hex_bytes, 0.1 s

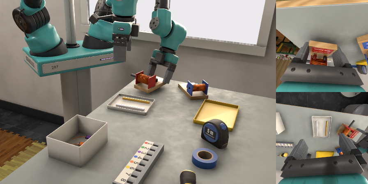R -42 259 900, -3 100 6, 12 -5 99, 94. L 93 415 1087, -29 90 -31, 77 3 -63, 69. Camera 450, 1 41 91, 100 -3 0

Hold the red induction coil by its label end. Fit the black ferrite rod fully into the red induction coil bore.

7FF8008008008008000158177FC82F7EE80580364D
